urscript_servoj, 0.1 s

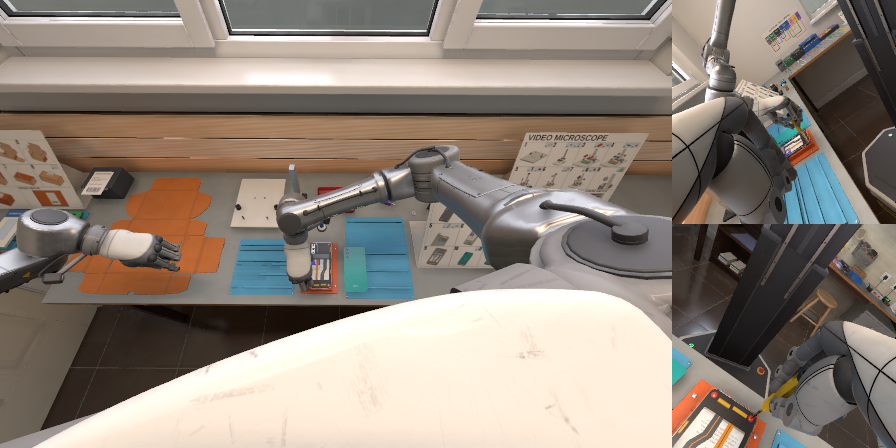R joints 51 26 -83 101 93 -74 -86, 364 -11 112, -4 0 -100, -96 26 4, 4, tips 17 42 133, 26 62 135, 7 62 134, -11 36 73. L joints 42 73 -79 87 -35 63 60, 452 302 240, -9 -29 -95, 30 91 -30, 0, tips 23 -48 87, 19 -50 134, 6 -47 80, -11 -44 71. Torso joints 919. Base. Head -18 60. Camera 119 -19 838, 47 -16 -87, -31 -95 0
servoj([0.8940, 0.4546, -1.4537, 1.7620, 1.6169, -1.2958, -1.5087]) # right
rq_move(246) # right
set_thumb([0.017, 0.042, 0.133]) # right
set_index([0.026, 0.062, 0.135]) # right
set_middle([0.007, 0.062, 0.134]) # right
set_ring([-0.011, 0.036, 0.073]) # right
servoj([0.7266, 1.2701, -1.3720, 1.5136, -0.6093, 1.1064, 1.0416]) # left
rq_move(255) # left
set_thumb([0.023, -0.048, 0.087]) # left
set_index([0.019, -0.050, 0.134]) # left
set_middle([0.006, -0.047, 0.080]) # left
set_ring([-0.011, -0.044, 0.071]) # left
set_torso([0.919])
set_base([0.000, 0.000, 0.0000])
set_head([-0.3152, 1.0462])

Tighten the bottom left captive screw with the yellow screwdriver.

servoj([0.8939, 0.4573, -1.4523, 1.7644, 1.6169, -1.2950, -1.5107]) # right
rq_move(255) # right
set_thumb([0.021, 0.061, 0.125]) # right
set_index([0.024, 0.052, 0.131]) # right
set_middle([0.006, 0.053, 0.130]) # right
servoj([0.7276, 1.2699, -1.3724, 1.5145, -0.6102, 1.1055, 1.0435]) # left
set_index([0.018, -0.051, 0.134]) # left
set_head([-0.3127, 1.0462])
